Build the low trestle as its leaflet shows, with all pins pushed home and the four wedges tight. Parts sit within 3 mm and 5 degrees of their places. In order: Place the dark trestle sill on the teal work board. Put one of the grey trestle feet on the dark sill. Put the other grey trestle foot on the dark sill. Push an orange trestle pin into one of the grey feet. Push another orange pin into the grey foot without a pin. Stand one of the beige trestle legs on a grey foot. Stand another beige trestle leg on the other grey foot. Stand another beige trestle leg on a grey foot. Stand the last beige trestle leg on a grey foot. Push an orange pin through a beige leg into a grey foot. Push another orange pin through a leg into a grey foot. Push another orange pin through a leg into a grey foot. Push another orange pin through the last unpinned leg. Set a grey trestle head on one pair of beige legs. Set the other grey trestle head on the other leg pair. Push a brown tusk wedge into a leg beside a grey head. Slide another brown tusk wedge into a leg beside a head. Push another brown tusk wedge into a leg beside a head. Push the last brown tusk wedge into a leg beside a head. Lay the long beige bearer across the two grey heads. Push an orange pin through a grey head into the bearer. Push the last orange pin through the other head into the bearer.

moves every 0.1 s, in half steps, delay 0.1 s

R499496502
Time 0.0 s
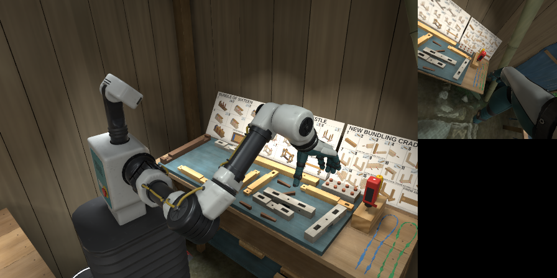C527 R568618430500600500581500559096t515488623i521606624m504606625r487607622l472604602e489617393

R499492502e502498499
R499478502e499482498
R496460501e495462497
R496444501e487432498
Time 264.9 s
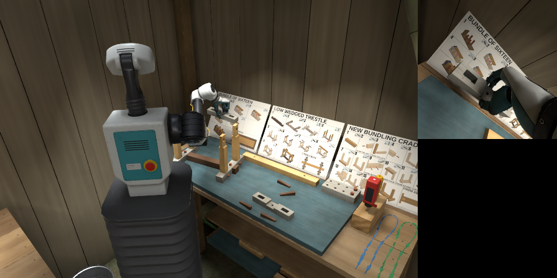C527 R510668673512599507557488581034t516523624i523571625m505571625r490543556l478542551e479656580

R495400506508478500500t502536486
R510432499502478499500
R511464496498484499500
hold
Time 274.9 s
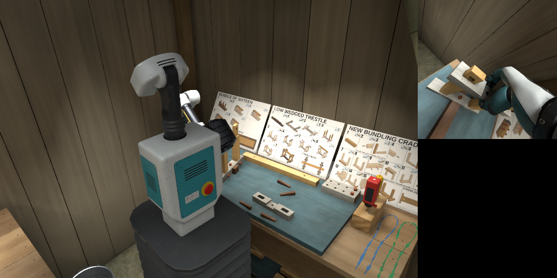C527 R455677641510598515417500555034t515522624i524571625m506571625r490543556l478542551e496663555

hold
Rt502519495i499490497m500491497
Rt499500500i500499500m500499500
Rt500498500i500502500m500502500
Rt500497500i500504500m500504500
Rt501491500i500510500m500510500r500499502l500499501
Ri500510500m500509500r500497503l501497503
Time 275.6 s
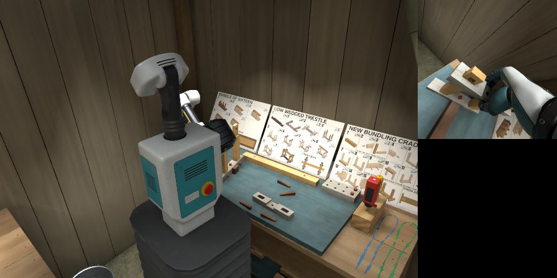C527 R455677641510598515417500555045t515517624i524576625m506577625r490543556l478541551e496663555

Rt500496500i500504500m500504500r500499505l501498505
Rr500499503l500499503
Rr500500502l500500502
Rt500501500r500500502l500500502
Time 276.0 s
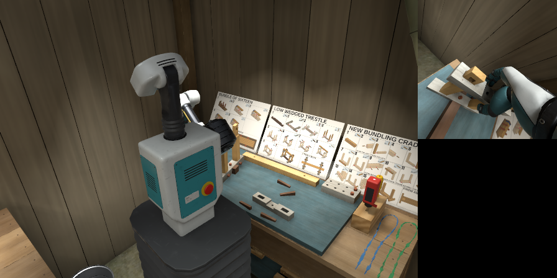C527 R455677641510598515417500555053t515513624i524580625m506581625r490541562l478539557e496663555

Rr500500502
Rr500500502l501500502
Rr500500502
Rr500500502l500500502
R501488498r500500502
R501478498
R499458496r500499501
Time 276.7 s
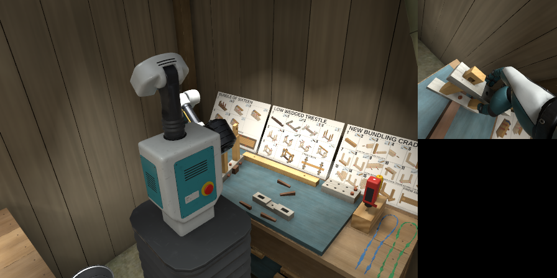C527 R455675641510598515417500555053t515513624i524580625m506581625r490541565l478539559e496662555

R500440494500498500500
R508414479500486500500
R521404460500470500500
R533416438500452500500
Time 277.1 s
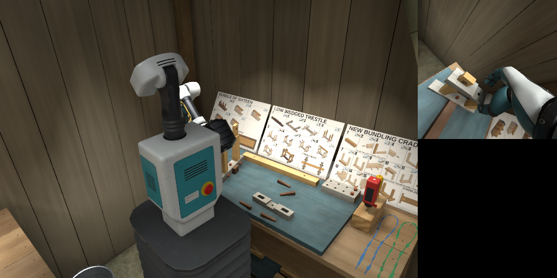C527 R456661637508598516412500547053t515513624i524580625m506581625r490540566l478539559e497657558

R541442423498440501500
R545466415498434501500
R546478413498432501500
R545488413498430501500
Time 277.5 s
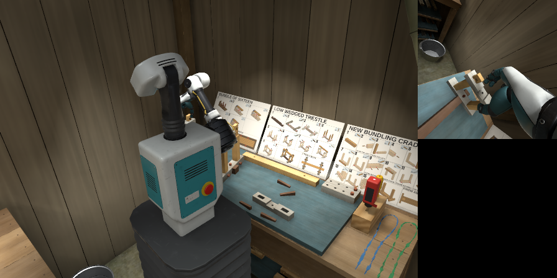C527 R464653623501598519400500508053t515513624i524580625m506581625r490540566l478539559e517654560

R543494414498430501500
R541496421498436501500
R537496428498444501500
R529496443496454501500
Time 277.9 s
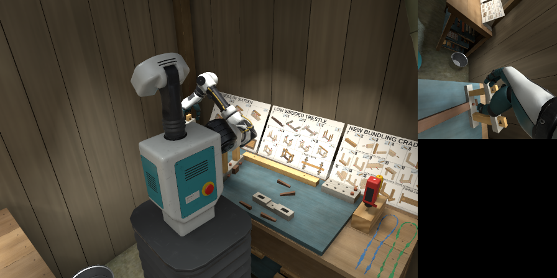C527 R472652608494598518406500465053t515513624i524580625m506581625r490540566l478539559e536648557

R519498459496466499500
R509498476498480499500
hold
hold
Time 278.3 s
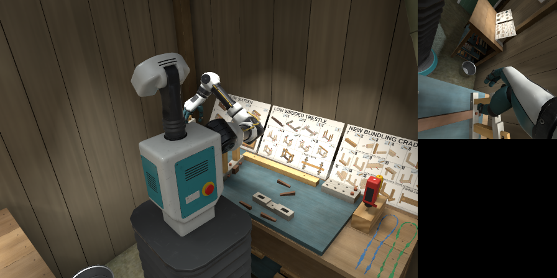C527 R475652602492598516413500451053t515513624i524580625m506581625r490540566l478539559e540645557

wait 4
R499498498
hold
hold
hold
B499500499
B495500492
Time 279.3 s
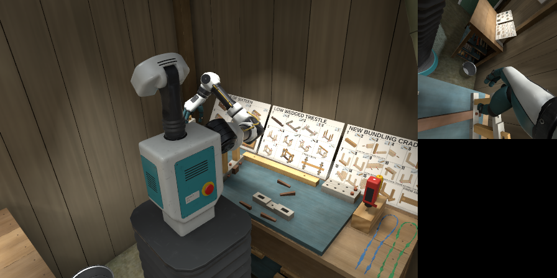C527 R475653603492598515413500451053t515513624i524580625m506581625r490540566l478539559e540645557

B486500478
B476500463
B467500450
B460501439
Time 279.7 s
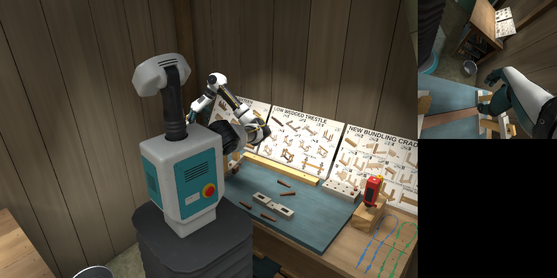C527 R491653597493599515409500458053t515513624i524580625m506581625r490540566l478539559e557644542

B455501431
B454501429
B456501431
B459502435
